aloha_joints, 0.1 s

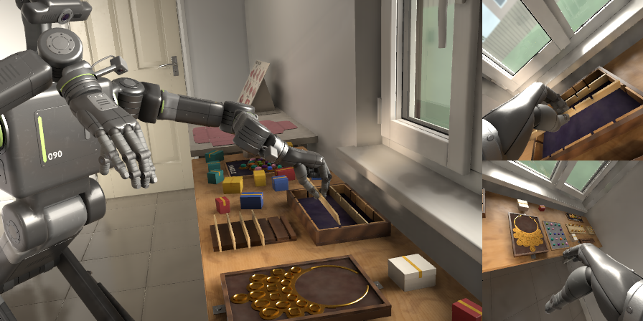R joints 103 40 -67 117 -112 101 -110, 486 -131 257, 0 0 -100, 100 0 0, 96, tips 15 -12 123, 21 106 124, 4 106 125, -13 107 122, -28 104 102. L joints 69 53 -68 106 20 -95 90, 576 360 66, 20 20 -96, -68 -68 -28, 0, tips 15 -40 124, 22 -54 126, 6 -54 125, -10 -43 56, -22 -42 51. Torso joints 191. Base. Camera 1087 -566 466, -60 75 -28, 79 61 -8
[1.211, 0.931, -1.181, 1.847, 0.346, -1.652, 1.567, 0.00, 0.015, -0.040, 0.124, 0.022, -0.054, 0.126, 0.006, -0.054, 0.125, -0.010, -0.043, 0.056, -0.022, -0.042, 0.051, 1.801, 0.699, -1.177, 2.040, -1.949, 1.764, -1.924, 1.00, 0.015, -0.012, 0.123, 0.021, 0.106, 0.124, 0.004, 0.106, 0.125, -0.013, 0.107, 0.122, -0.028, 0.104, 0.102, 0.191, 0.000, 0.000, 0.000]

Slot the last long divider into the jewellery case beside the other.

[1.207, 0.931, -1.173, 1.844, 0.351, -1.639, 1.576, 0.00, 0.017, -0.062, 0.115, 0.020, -0.041, 0.120, 0.005, -0.045, 0.120, -0.010, -0.043, 0.056, -0.021, -0.041, 0.051, 1.801, 0.699, -1.177, 2.040, -1.949, 1.764, -1.924, 1.00, 0.015, -0.012, 0.123, 0.021, 0.106, 0.124, 0.004, 0.106, 0.125, -0.013, 0.107, 0.122, -0.028, 0.104, 0.102, 0.191, 0.000, 0.000, 0.000]
